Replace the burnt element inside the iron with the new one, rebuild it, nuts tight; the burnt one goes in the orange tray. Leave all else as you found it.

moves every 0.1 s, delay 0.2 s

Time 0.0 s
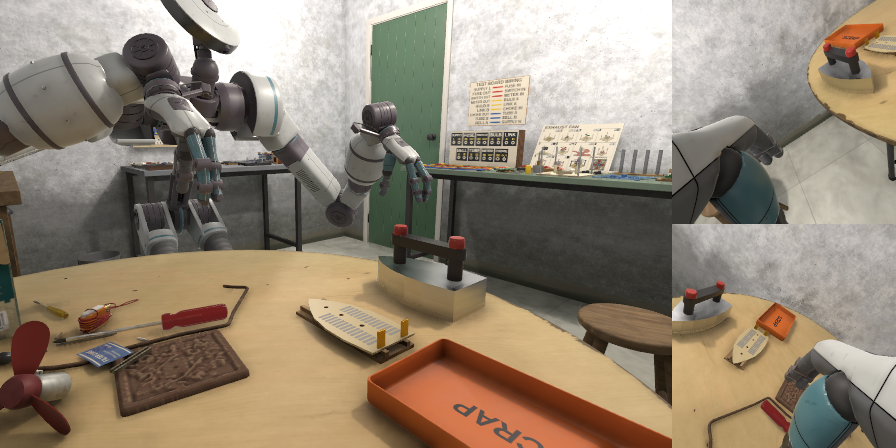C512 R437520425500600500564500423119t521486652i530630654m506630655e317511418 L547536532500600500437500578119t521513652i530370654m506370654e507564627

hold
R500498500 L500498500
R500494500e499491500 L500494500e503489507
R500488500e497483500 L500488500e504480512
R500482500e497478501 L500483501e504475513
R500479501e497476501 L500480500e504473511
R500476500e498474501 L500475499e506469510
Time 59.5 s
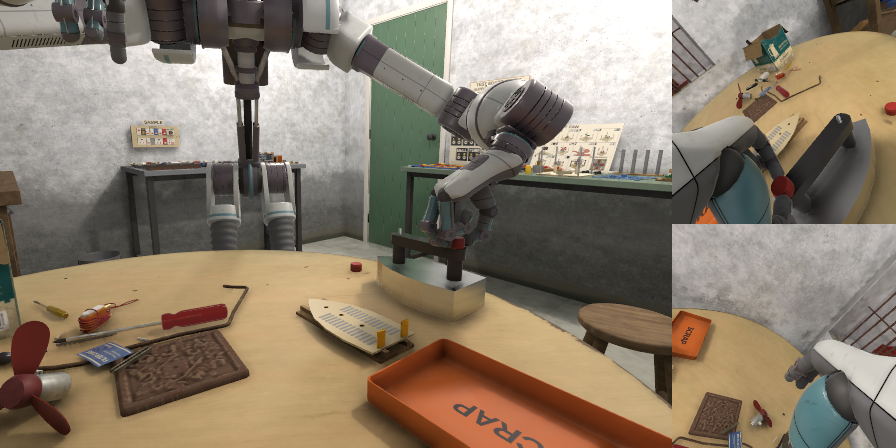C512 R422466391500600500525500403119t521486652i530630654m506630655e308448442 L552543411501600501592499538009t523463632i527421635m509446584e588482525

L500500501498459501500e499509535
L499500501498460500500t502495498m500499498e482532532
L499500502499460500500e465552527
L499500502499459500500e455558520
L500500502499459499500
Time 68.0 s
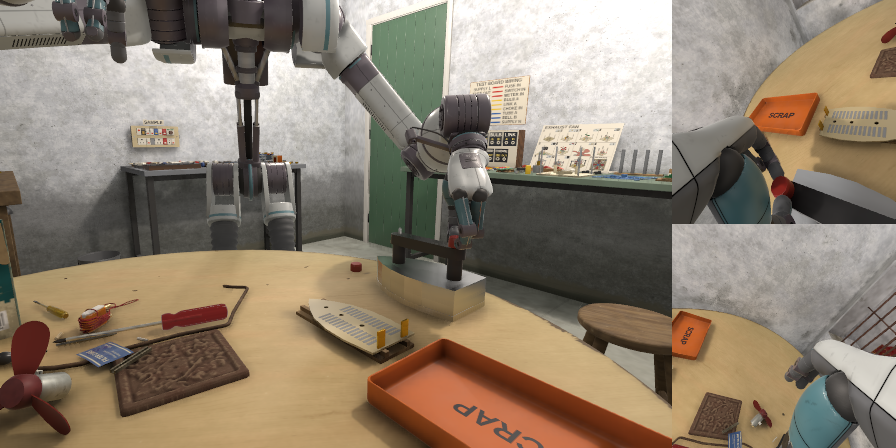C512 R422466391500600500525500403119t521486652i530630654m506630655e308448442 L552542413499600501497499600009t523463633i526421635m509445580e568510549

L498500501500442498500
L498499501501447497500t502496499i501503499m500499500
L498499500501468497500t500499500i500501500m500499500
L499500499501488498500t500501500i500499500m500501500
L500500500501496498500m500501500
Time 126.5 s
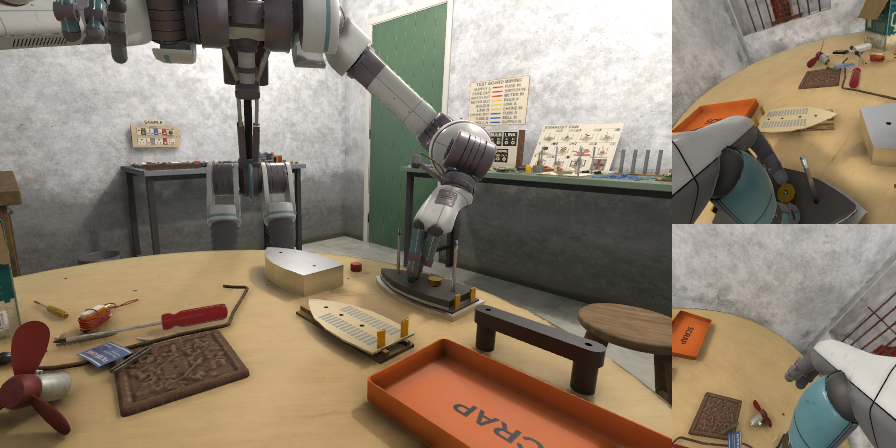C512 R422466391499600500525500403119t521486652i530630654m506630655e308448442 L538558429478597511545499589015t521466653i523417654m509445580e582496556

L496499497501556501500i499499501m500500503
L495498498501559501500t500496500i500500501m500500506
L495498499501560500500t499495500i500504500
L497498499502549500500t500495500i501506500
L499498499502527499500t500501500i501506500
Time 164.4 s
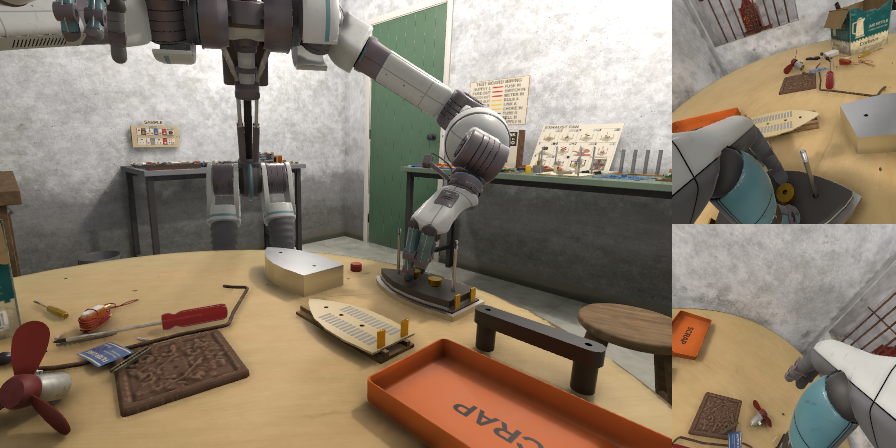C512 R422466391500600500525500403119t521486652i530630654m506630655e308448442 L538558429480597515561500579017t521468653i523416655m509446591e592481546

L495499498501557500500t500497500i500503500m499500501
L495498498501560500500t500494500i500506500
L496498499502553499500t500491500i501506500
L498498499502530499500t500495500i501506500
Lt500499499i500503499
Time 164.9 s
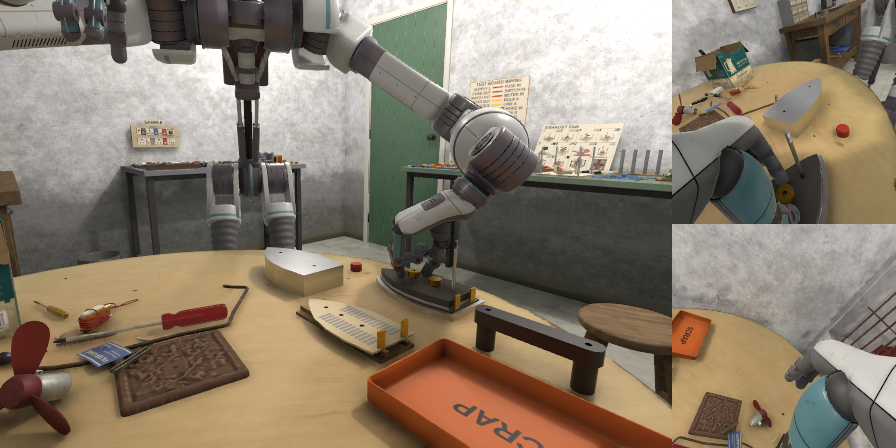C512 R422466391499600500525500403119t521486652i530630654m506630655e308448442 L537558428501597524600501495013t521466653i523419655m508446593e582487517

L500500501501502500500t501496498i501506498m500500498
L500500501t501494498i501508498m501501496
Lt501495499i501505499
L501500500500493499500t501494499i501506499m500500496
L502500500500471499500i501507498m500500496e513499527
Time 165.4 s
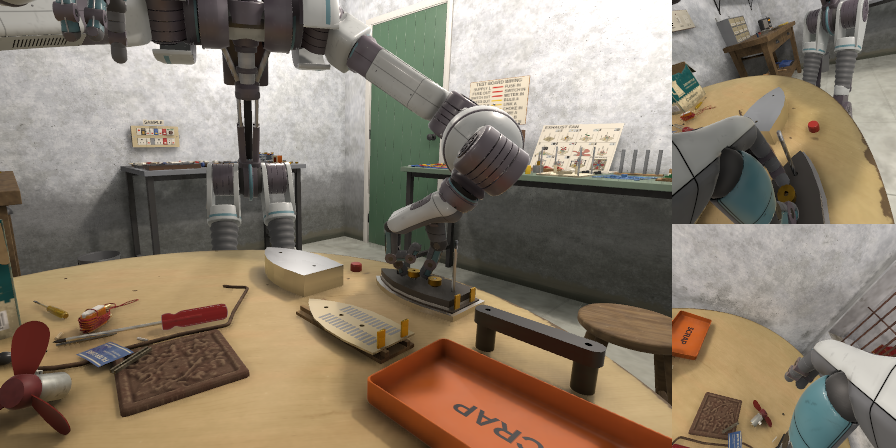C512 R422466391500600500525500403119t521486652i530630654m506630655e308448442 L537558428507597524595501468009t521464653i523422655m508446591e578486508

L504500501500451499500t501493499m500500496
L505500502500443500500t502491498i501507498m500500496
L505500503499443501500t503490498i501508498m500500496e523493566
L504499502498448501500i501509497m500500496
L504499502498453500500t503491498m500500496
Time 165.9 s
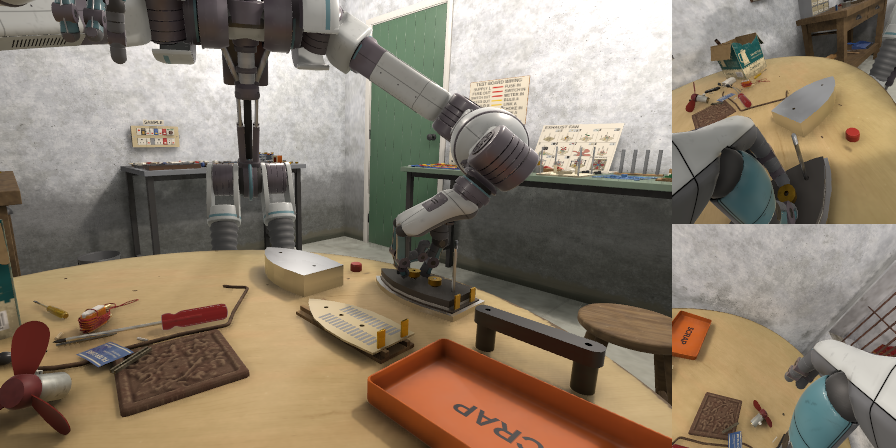C512 R422466391500600500525500403119t521486652i530630654m506630655e308448442 L537558428494596526596498528007t520463653i524423655m509447585e585486525

L503499503498458500500m500499497
L502499503498464500500
L502499503498468500500
L501499503499469500500m500499499
L500499503499469500500
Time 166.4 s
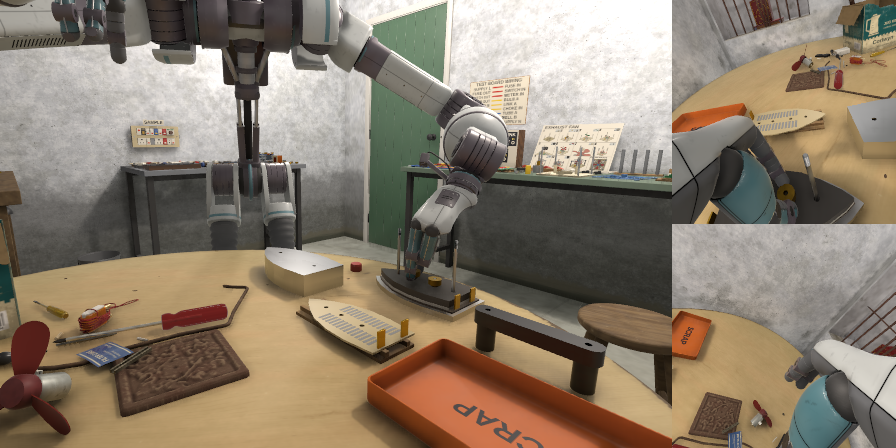C512 R421466391500600500525500403119t521486652i530630654m506630655e308448442 L538558429477597513544498590007t521462653i524423655m509446580e593480550

L500499503499470500500
L499499503499470500500
L499499502499471499500t502494498i501508498
L500499502499480499500t501498500i500503500
L500499501499491499500t501500500i500499500
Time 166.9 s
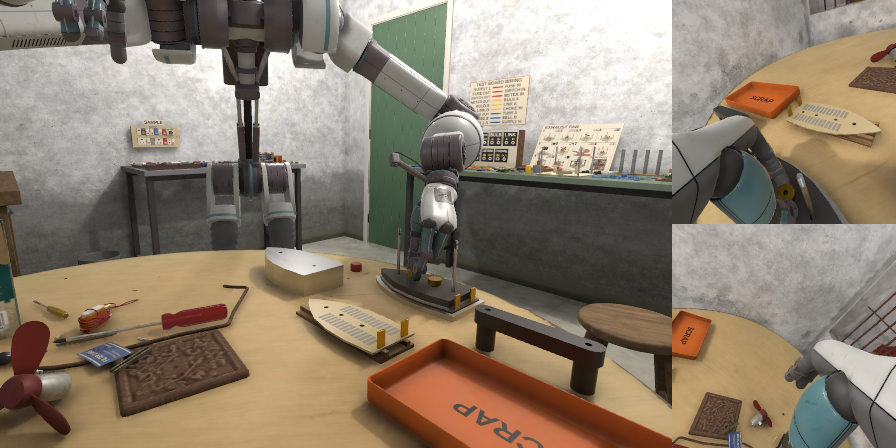C512 R422466391500600500525500403119t521486652i530630654m506630655e308448442 L538558429473596498488499599007t521461653i523423655m509445579e590484563

L500499500500497499500t500501500
L500500500500500500500t500501500i500499500
L500500499500512500500t500501500i500499500
L500500498500524500500t500503500i499497500
L501500497500530500500t500504500i499497499
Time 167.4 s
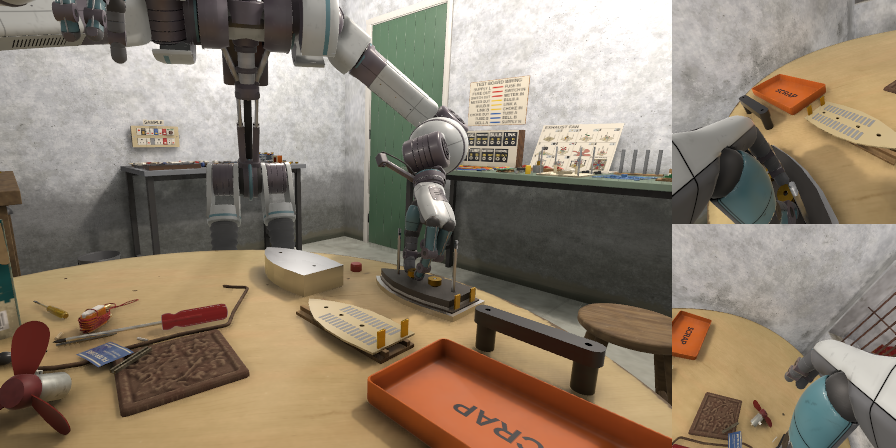C512 R422466391500600500525500403119t521486652i530630654m506630655e308448442 L538558429475596492470500595010t521463653i523421655m509445579e585491566

L501500498500531500500m500500501
L501499498500531501500i500498500m500501507
L501500498501530501500m500500507
L500500497501530501500t501501500m500500507
L498500497500532501500m500499505
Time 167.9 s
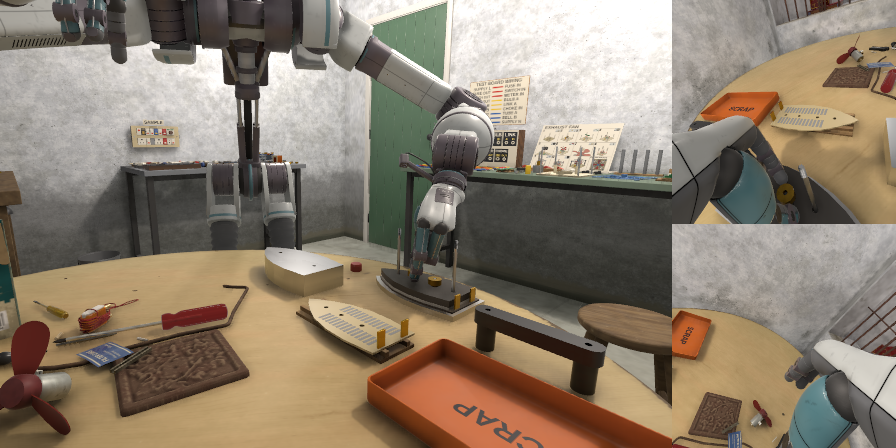C512 R422466391500600500525500403119t521486652i530630654m506630655e308448442 L538558429475597506522500598015t521467653i523417654m509445581e595477555

L498499497500537501500m500499504
L497499497501541501500m500500503
L496499497501547501500m500500503
L495500498501553500500
L495500498501558500500t500497500i500503500m500501503
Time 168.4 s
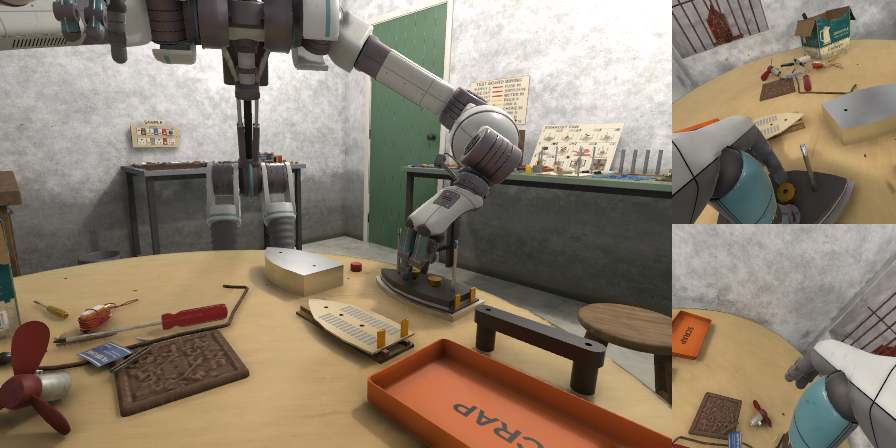C512 R422466391499600500525500403119t521486652i530630654m506630655e308448442 L538558429484597519576500565017t522467653i523416655m509445589e592481539

L495499499501560500500t500494500i501507500
L496498499502547499500t500490500i501510500
L498498499502525499500t500496500i501505500
L499499501501509499500t500501500i500501500
L500500501501503499500t500497499i500505498m500500499
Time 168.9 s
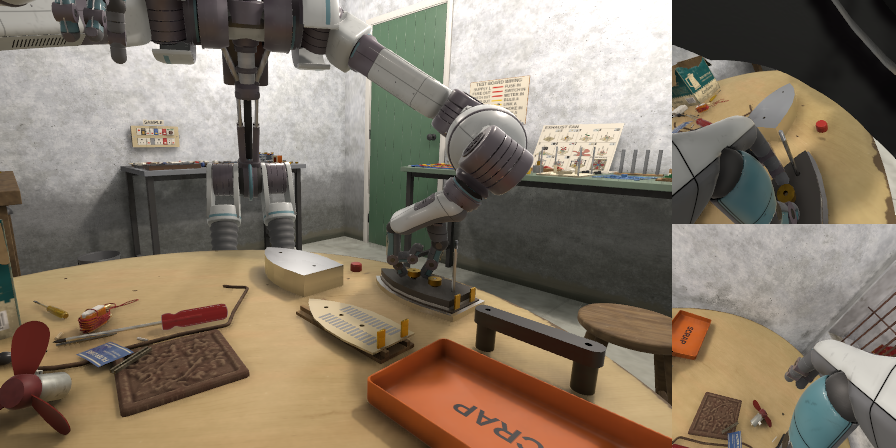C512 R422466391499600500525500403119t521486652i530630654m506630655e308448442 L537558428507597524596500473009t522463653i524421655m509446593e580485510

L501500500501489500500t501492498i501509497m500501496
L502501499500464500500t501490497i502510497e516499532
L505501500500447500500t501490497m500500496
L506500502499441500500t500489497i501510497m500500496
L505499503499443500500t501490498m500500496
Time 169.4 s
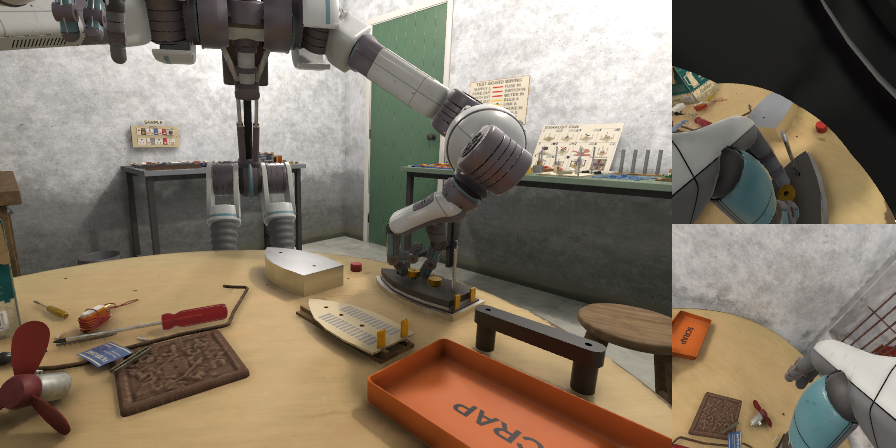C512 R421466391500600500525500403119t521486652i530630654m506630655e308448442 L537558428504596526599499489007t522463653i524424654m509447590e582484513

L504499502498449501500m500500496e520487560
L503500502498453501500
L503500503498459500500m500500496
L502500503498466500500
L501500503499469500500m500500496e500502531
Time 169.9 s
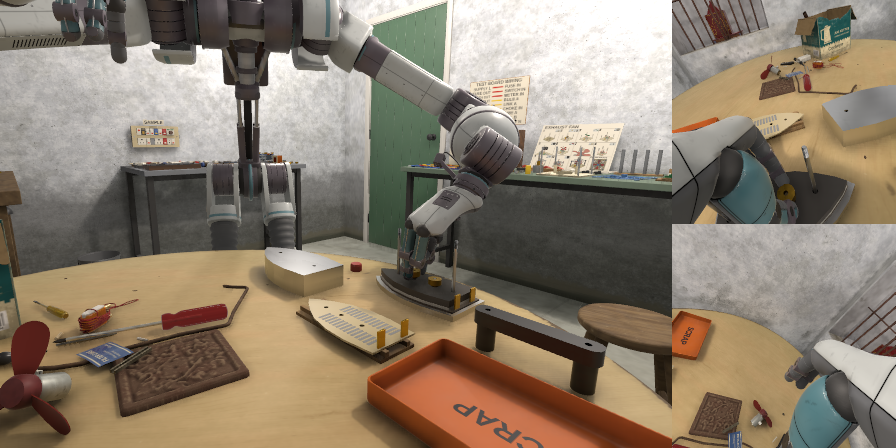C512 R422466391500600500525500403119t521486652i530630654m506630655e308448442 L538558428481596518564498577007t521462653i524423654m509446584e593480543

L500500503499469500500
L500500503499469500500m500499498
L500499503499470500500e487518525
L499500503499470500500m500498499
L499500502499472499500
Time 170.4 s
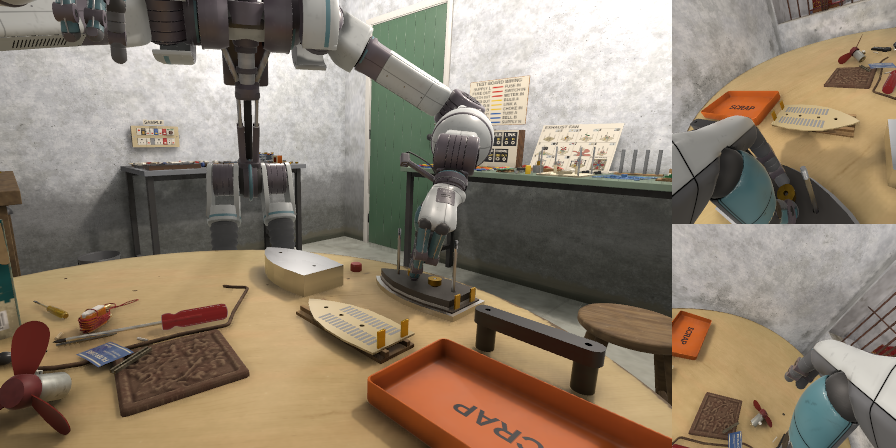C512 R422466391500600500525500403119t521486652i530630654m506630655e308448442 L538558429474597504509499600007t522462653i524423654m509446580e593480558

L499499502499481499500
L500497501500490499500
L500497500
L500497500
hold
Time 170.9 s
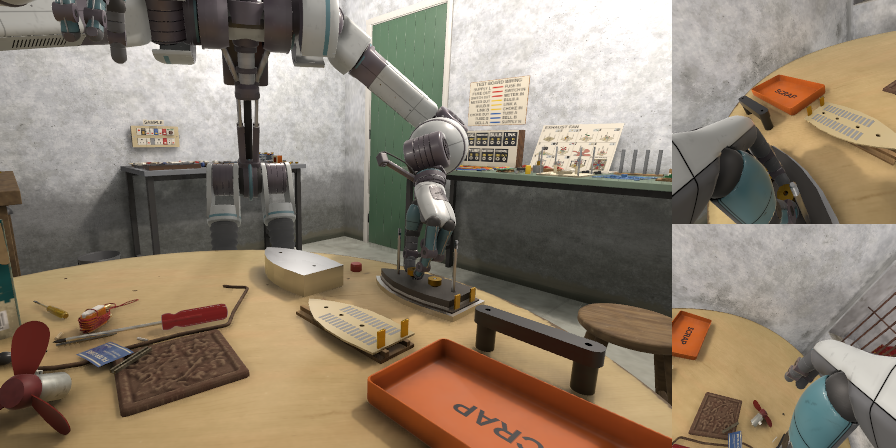C512 R422466391500600500525500403119t521486652i530630654m506630655e308448442 L538557429475596492469499595008t522462653i524423654m509444579e584492567

hold
hold
L500498500500505500500
L500497499500512500500
L500495498500520500500
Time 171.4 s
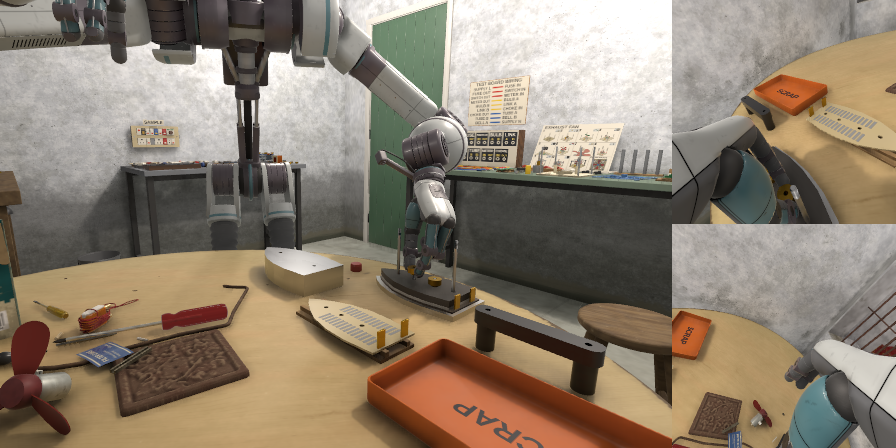C512 R422466391500600500525500403119t521486652i530630654m506630655e308448442 L538556429475597492469499595008t522462653i524423654m509444579e584492567

L500494498500526501500
L501493498500530501500
L501493497500531501500
L497493493500529501500
L490494489500526501500
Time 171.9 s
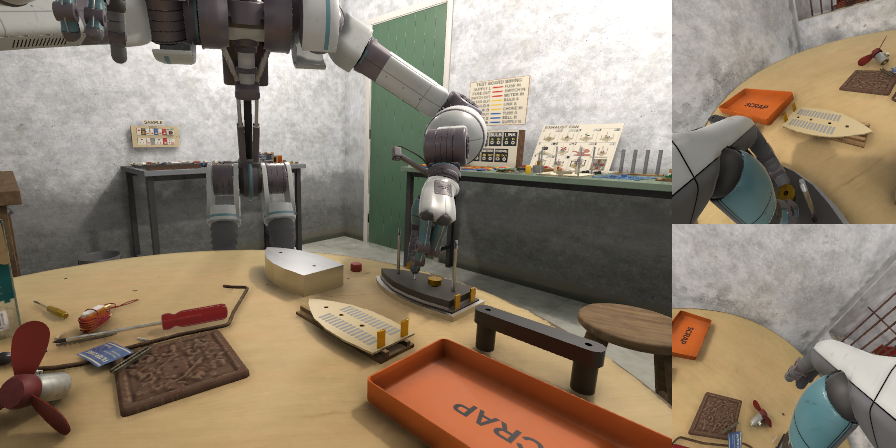C512 R422466391500600500525500403119t521486652i530630654m506630655e308448442 L537554429475597502508499600008t522462653i524423654m509444579e594479559

L476496482500515500500
L463500479499504498500
L455505489498496495500
L454509501497493492500
L464519506497494493500
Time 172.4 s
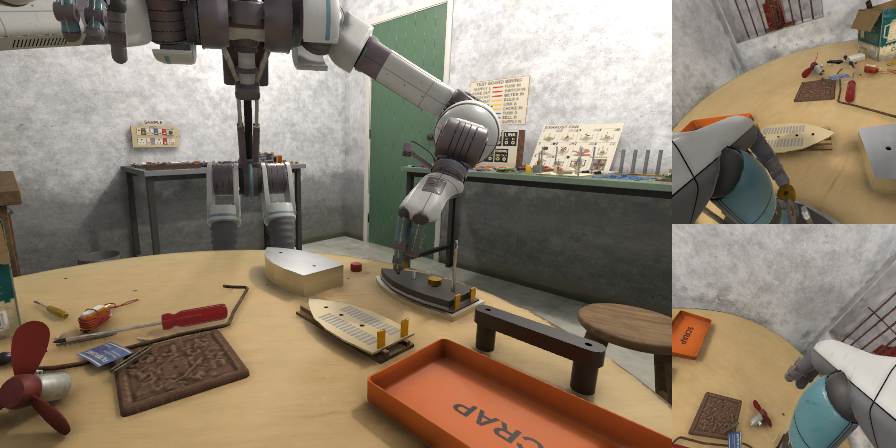C512 R422466391499600500525500403119t521486652i530630654m506630655e308448442 L528552422478597510542500591008t522462653i524423654m509444579e592482545

L478528505497496495500t501493498i501508498
L490529503t500497499i500503499
L497522501t500501500i500499500
L500511500
Lt500501500i500499500
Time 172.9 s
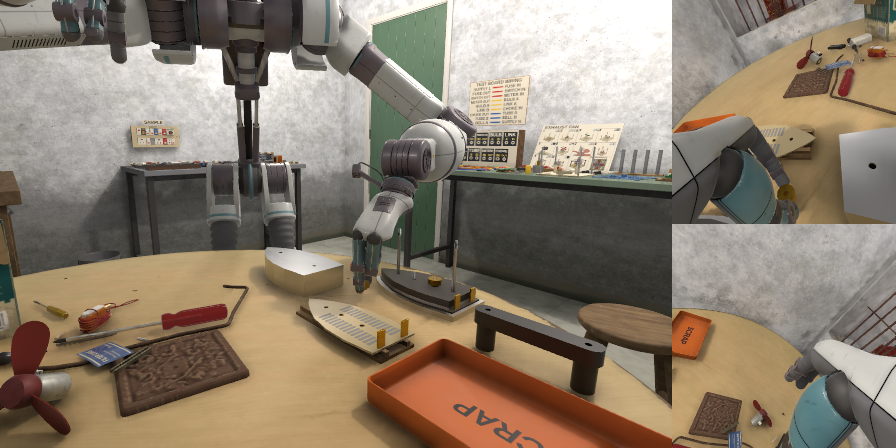C512 R422466391500600500525500403119t521486652i530630654m506630655e308448442 L513563424487599505534500594009t522462653i524423655m509444579e584493545

Lt500501500i500499500
L500500500t500503500i499497500
Lt500505500i499495500m500501504
Lt500501500i500499500m500501507
L500492500t500502500i500498500
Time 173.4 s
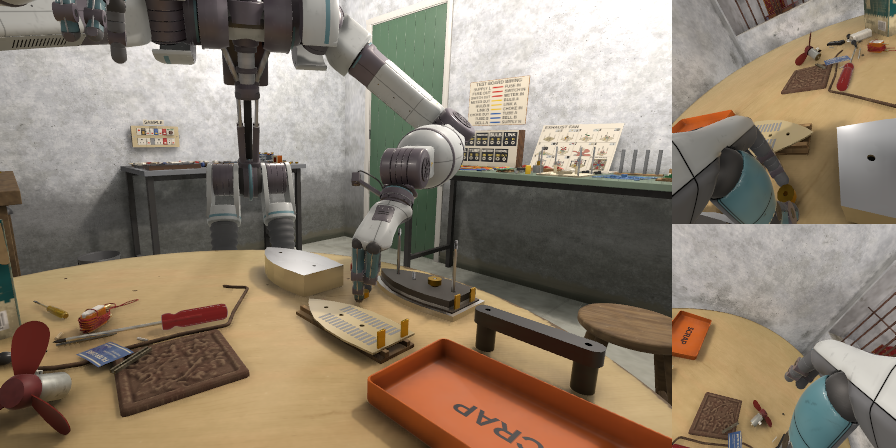C512 R422466391500600500525500403119t521486652i530630654m506630655e308448442 L513566423487599504534500594012t521465653i523420655m509444579e583494545

L501481500m500500503
L506470497498504497500m500500503
L513464493496509494500
L524473488493517490500m499500503
L532488485491524486500m499500503
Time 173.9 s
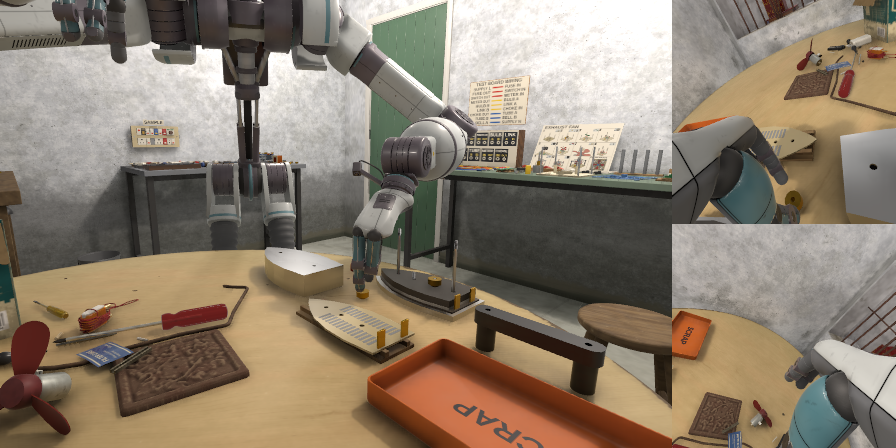C512 R422466391500600500525500403119t521486652i530630654m506630655e308448442 L514558423489599503536501593016t521468653i523417655m509445586e585491544

L538498485490527484500
L540500487489528485500m500500503
L537500499489528488500m500500503
L533501512491527491500e517470512
L527501517493523494500m500500502e515472512
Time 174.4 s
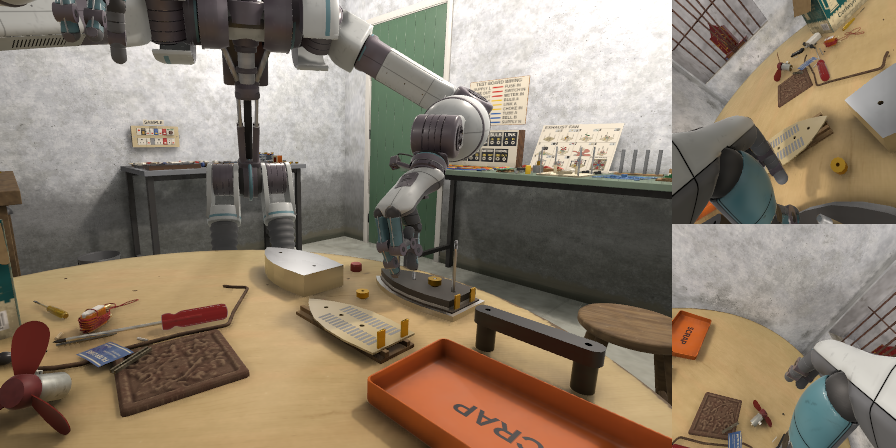C512 R422466391500600500525500403119t521486652i530630654m506630655e308448442 L532551415512598485572502570017t521468653i523416655m508446590e593478540

L520501514495517497500e509481511
L511502508497510499500
L503501503
hold
hold
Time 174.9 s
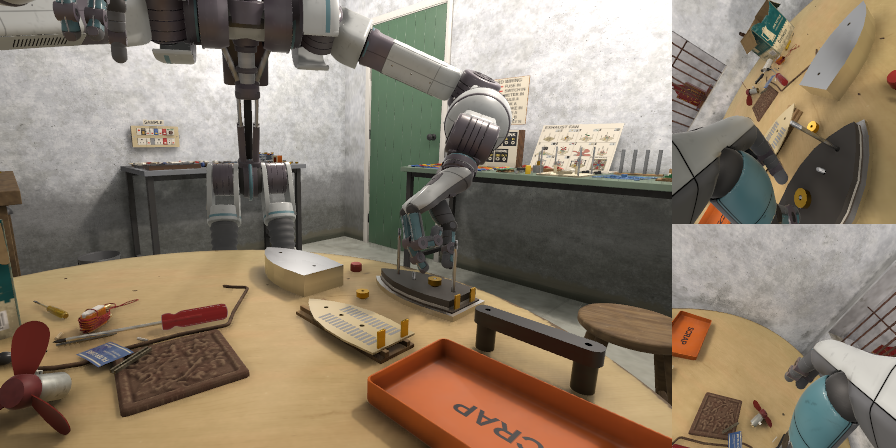C512 R422466391500600500525500403119t521486652i530630654m506630655e308448442 L544551420513594468592501539017t521468653i523416655m508446593e599467546

hold
L501502500501506499500
L501504500501513499500
L502505500500520500500
L502506500500526500500
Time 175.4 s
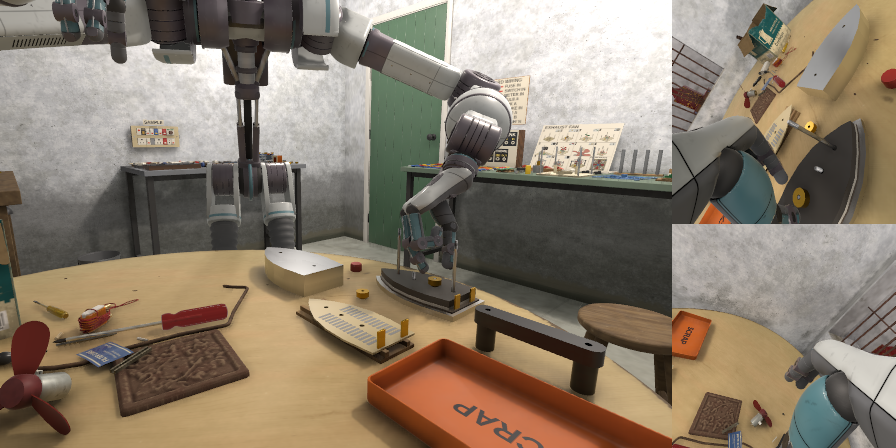C512 R422466391500600500525500403119t521486652i530630654m506630655e308448442 L544552421512594468594500535017t521468653i523416655m508446593e599467545

L502507499501530500500
L502508499501531500500
L502508499501530500500
L502507499501528500500t500498500i500501500
L501505499501522499500t500495500i500505500e493504474
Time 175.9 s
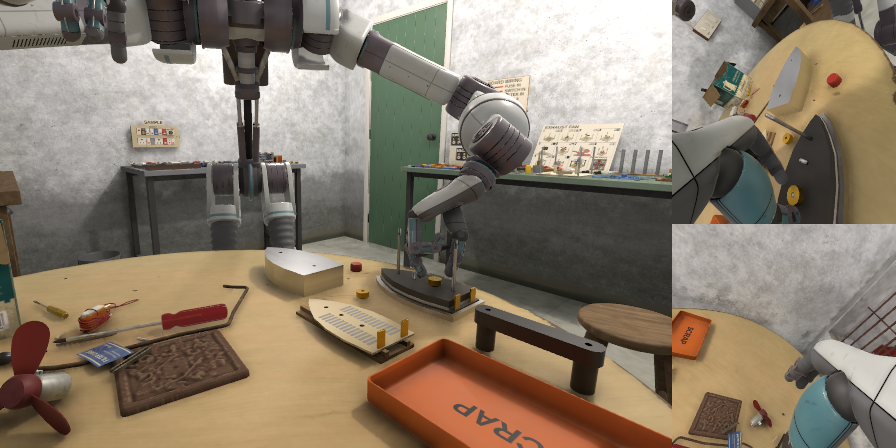C512 R422466391500600500525500403119t521486652i530630654m506630655e308448442 L545555420496594465599500487017t521468653i523416655m508446593e595473536

L501504500501515499500t500491500i501508500
L501502500501507499500t500499500i500501500
Lt500496499i500504499m500500499
Lt501494498i501508498m500501496
Lt501491497i502510497
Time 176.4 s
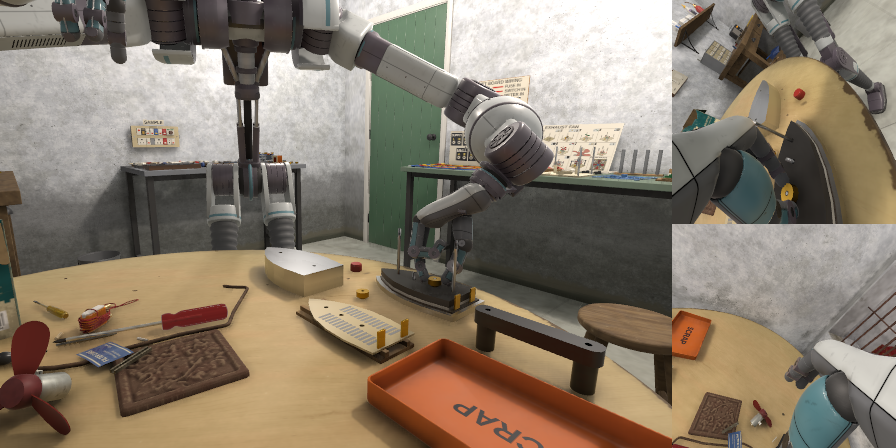C512 R422466391500600500525500403119t521486652i530630654m506630655e308448442 L545557420484594469589500454008t521462653i523421655m508446593e592475526

L500500500500496500500t501492498m500500496
L499500501500477500500t500492498i501509497m500500496
L498500501500458500500i501509498m500500496
L498499501499456500500t501492498m500500496e513487539
L499499501499463500500m500500496
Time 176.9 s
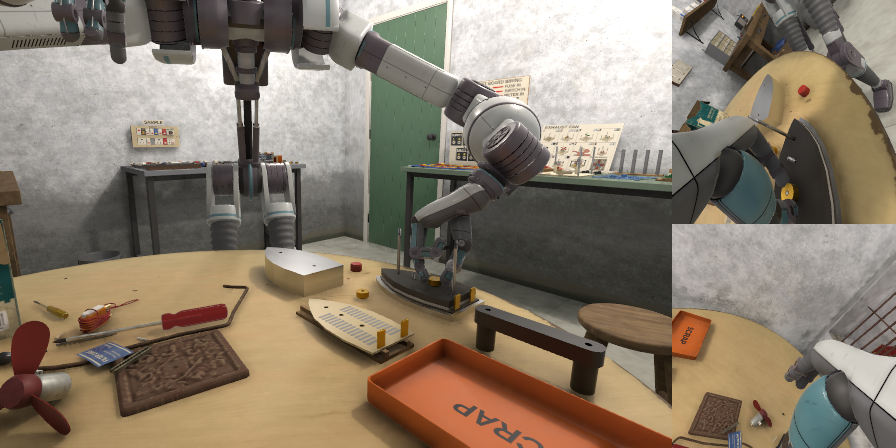C512 R422466391500600500525500403119t521486652i530630654m506630655e308448442 L545558420489594468594500467006t521461652i524422654m508446588e593475530

L499500500499468500500
L498501500499470500500m500500496
L498501500499471501500e499506519
L498501500499471501500m500499497e491522522
L498501500499471500500t503493499e484532523
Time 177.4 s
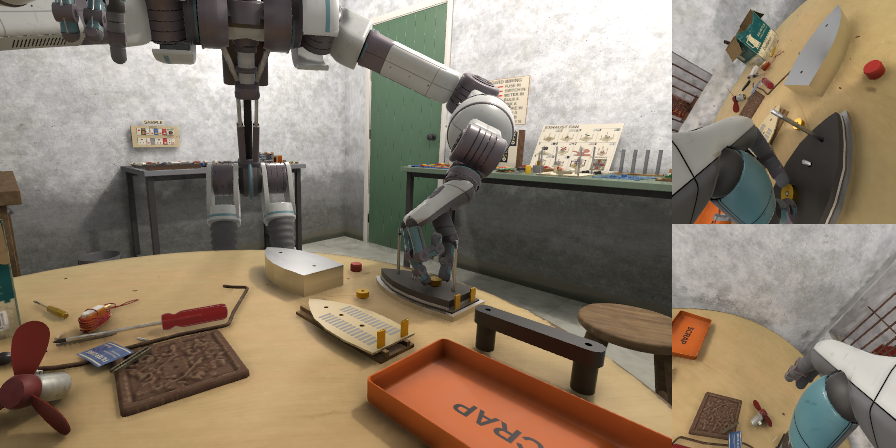C512 R421466391500600500525500403119t521486652i530630654m506630655e308448442 L545557420513594469594499535005t521459652i524422655m509446582e598469544

L498501499499470499500
L498501499499468499500
L497501498499465499500
L498502498499463499500
L499502498499457499500
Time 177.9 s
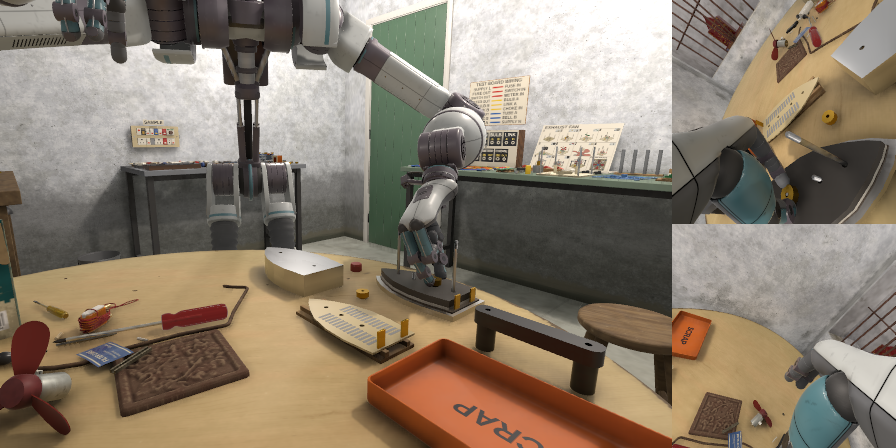C512 R422466391500600500525500403119t521486652i530630654m506630655e308448442 L544557420527594480561499580006t520460653i524423655m509445579e590484553

L499502497500451499500
L499502498500462498500
L499501500500483498500
hold
L499502501
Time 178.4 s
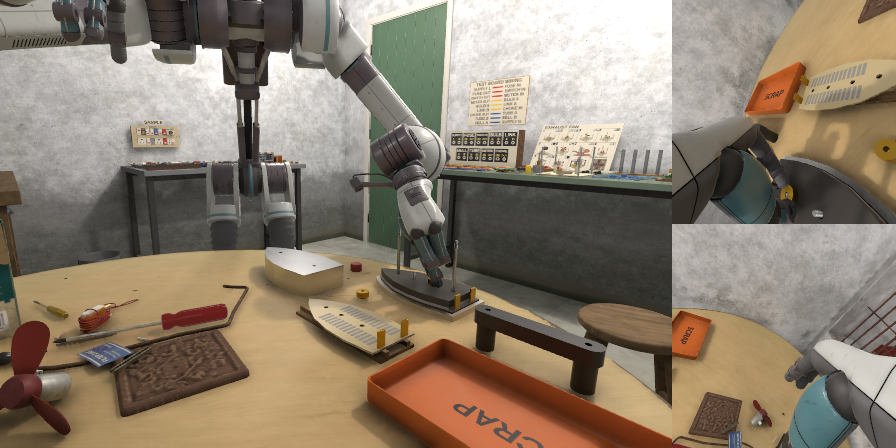C512 R421466391500600500525500403119t521486652i530630654m506630655e308448442 L544557420532595503490500600006t520460653i524423655m509445579e567511551

L500500500500500500500
Lt505493498m500499499
hold
Lt503495499i500507498m500499500
Lt503496500i500505499m500501503
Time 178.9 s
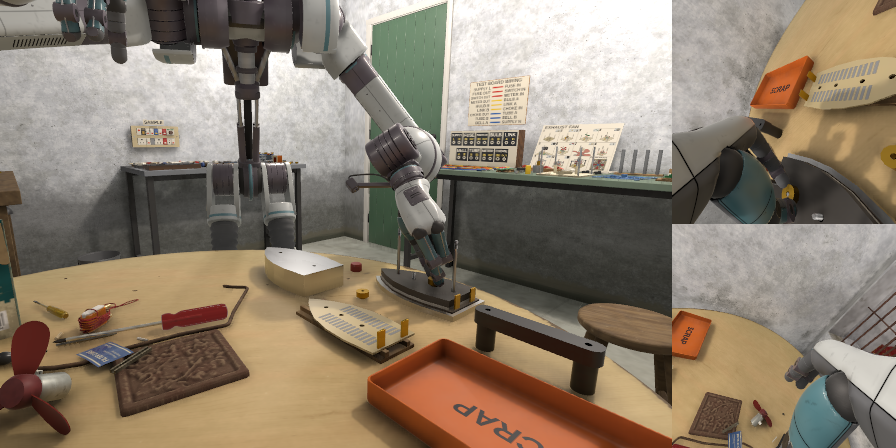C512 R422466391500600500525500403119t521486652i530630654m506630655e308448442 L544557420533594504486500599005t521459653i524423655m509445579e566512551

Lt501498500i500503500m500500501
L499502500500499499500t500499500i501500500m500500499
L499503500501498498500t500500499
L499503500501497499500t500501499i500499499
L500502501500510500500
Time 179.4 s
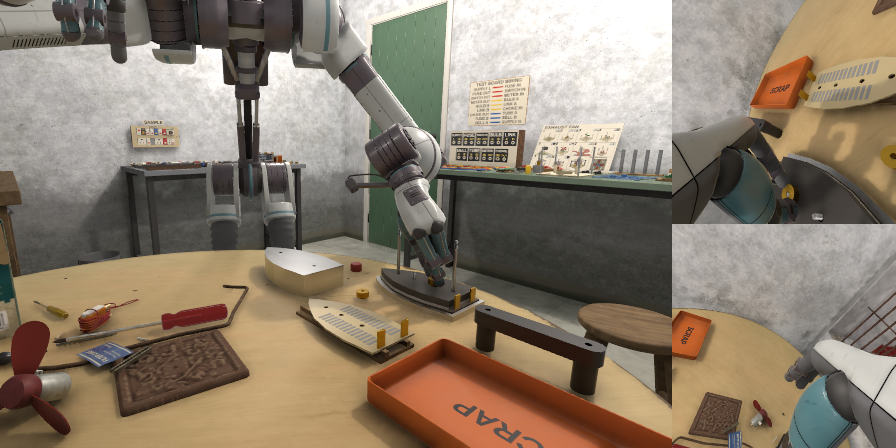C512 R422466391500600500525500403119t521486652i530630654m506630655e308448442 L544557420533594504486500599007t521460653i523422655m509444579e565512551

L500501502500533500500t501501500i500499500
L502500503500546500500t501504500i499496500
L503499503500545501500t501504500i500496500
L502500503500540502500t500504500
L502500502500537502500i500499500m500501505
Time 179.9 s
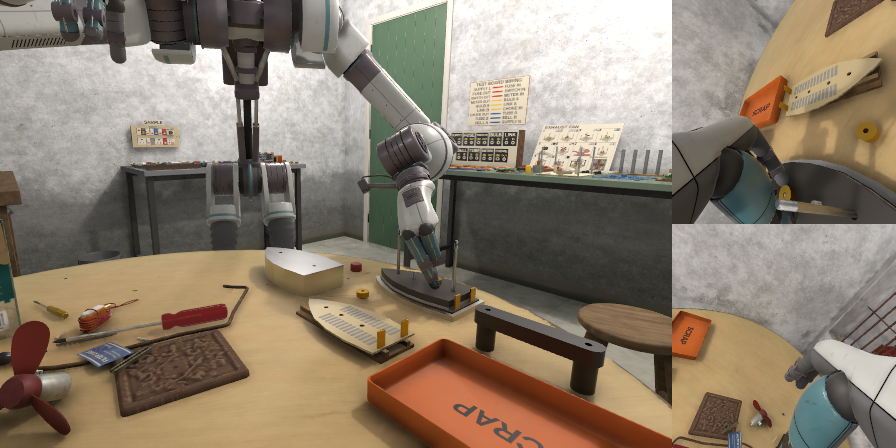C512 R421466391500600500525500403119t521486652i530630654m506630655e308448442 L544558420535593492524499597011t522463653i524419655m509444578e577501554

L503500501500533502500m500501507
L504499501500530502500m500500507
L504499501501529502500m500500508
L504500500501528501500m500500507e510480483
L503500500500529501500m500501505
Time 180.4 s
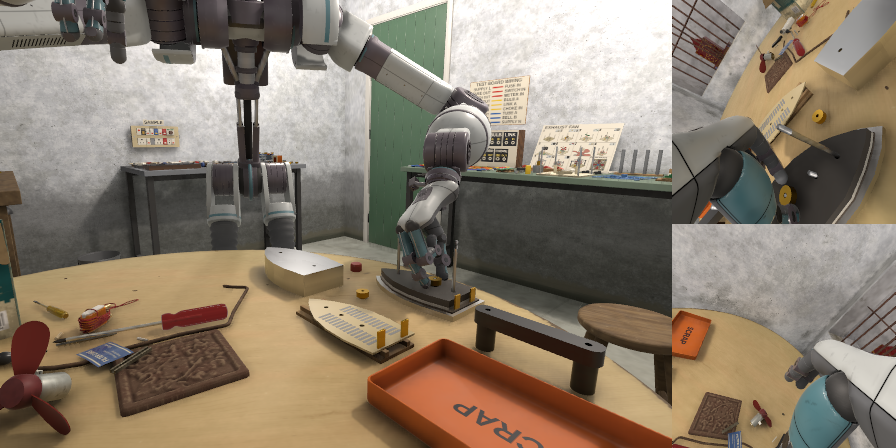C512 R421466391500600500525500403119t521486652i530630654m506630655e308448442 L544558420523593473579499562016t522467653i523416655m509445584e595477551

L502500500501531501500m500500503
L501499499501531501500m500500502
L501500499501534501500i500501500
L503500499501543500500t500496501i500505501
L502500499501547500500t499493501i500508501
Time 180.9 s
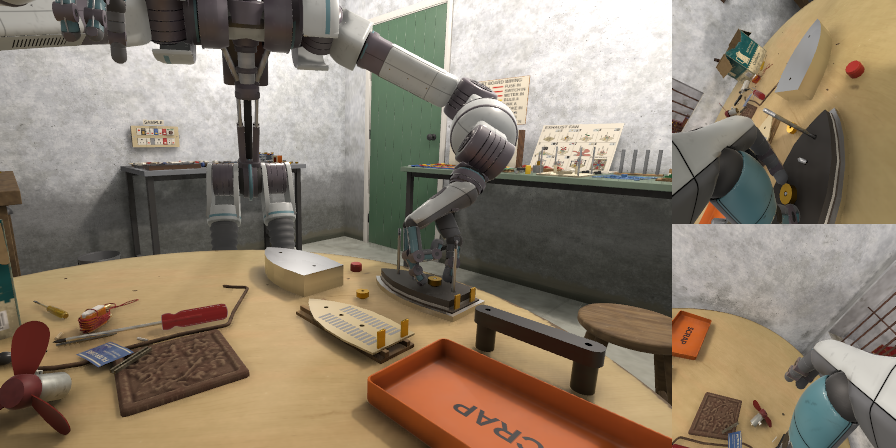C512 R422466391500600500525500403119t521486652i530630654m506630655e308448442 L545558420505594465599499511016t522467653i523416655m509446592e596473542

L501499498501532500500t500499500i500502500
L500500499502513500500t500495499i501505498m500500499
L500500500501504500500t501492498i502508497m500500496
L500499501500499500500t501489497i502510497
L499499501500478499500i501509498m500500496e508493520
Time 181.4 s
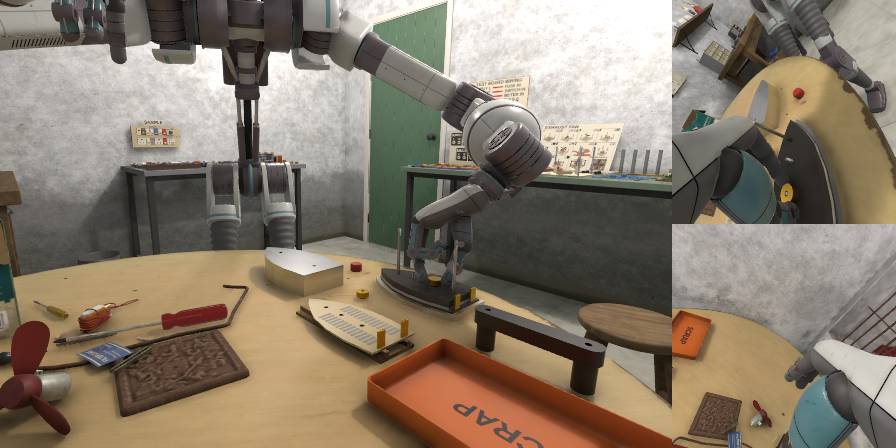C512 R422466390500600500525500403119t521486652i530630654m506630655e308448442 L545558420484594469588500453010t521464653i523421655m509446593e591478527

L498500501501457499500m500500496
L497499501500455500500m500500496
L498499501499462501500m500500496
L498499500498466500500m500500496e510488524
L498499500498468500500
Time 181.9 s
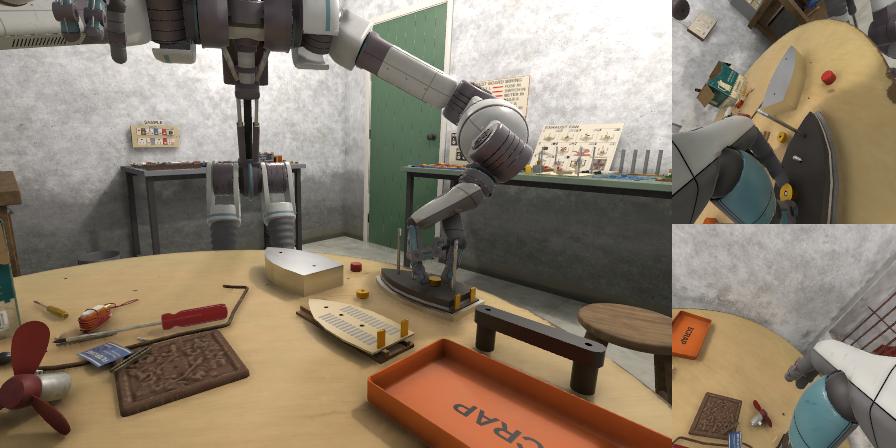C512 R422466391500600500525500403119t521486652i530630654m506630655e308448442 L545558420500594467600499498008t521462653i524423655m509445586e594475538

L497499500499469501500m500500496e498506521
L497499500499470501500e487526524
L497499500499470500500e481535524
L497499500499469499500t502491498m500499498
L497499499499466499500
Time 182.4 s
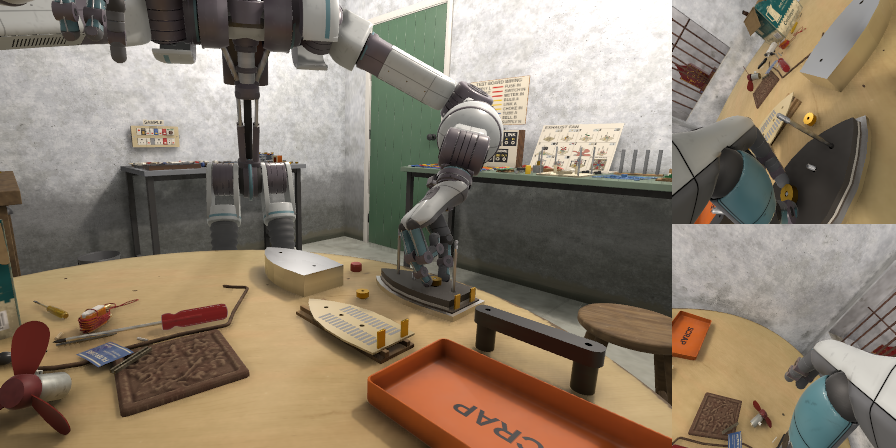C512 R422466391500600500525500403119t521486652i530630654m506630655e308448442 L544558420519594472584499555008t521462653i524423655m509445580e595477549

L497499498499463499500
L498498498499461499500
L499499498499455499500
L499499497499451498500t502492498i501507498
L499498498500465498500t500497499i500503499
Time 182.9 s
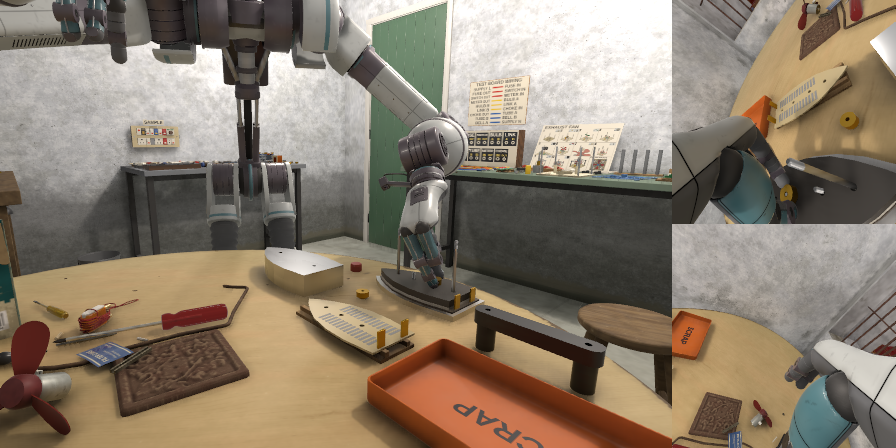C512 R422466391500600500525500403119t521486652i530630654m506630655e308448442 L544558420531594489534499594008t521462653i524423655m509444578e579499556

L499498500500484498500t499501500i500500499
L500499500500494498500i500499500
L500501501500500499500t500502500
L500501502500519499500i500499500
L500501503500540500500t501503500i500498500
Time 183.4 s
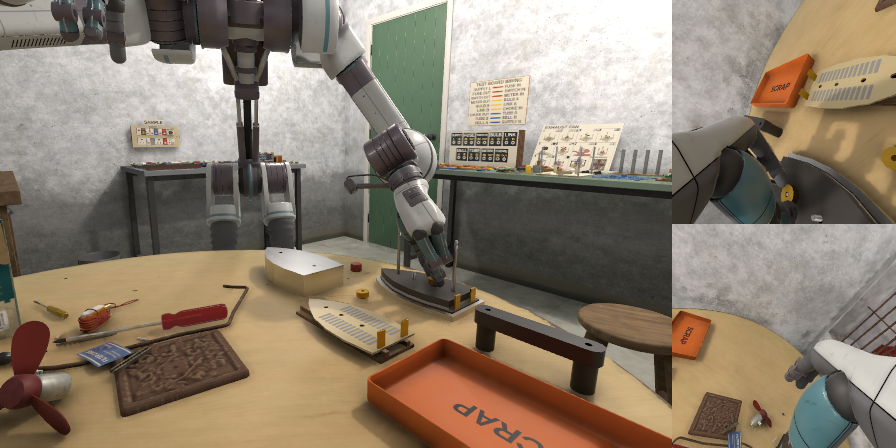C512 R422466391500600500525500403119t521486652i530630654m506630655e308448442 L544557420534594506484500599009t520462653i523421654m509444578e561516551

L501500503500547501500t500503500i499497500
L502500503500544501500i499497500m500500501
L502500503500541502500t500502500m500501507
L502499502500537502500i500498500m500502509
L503499501500532502500t501501501m500502509
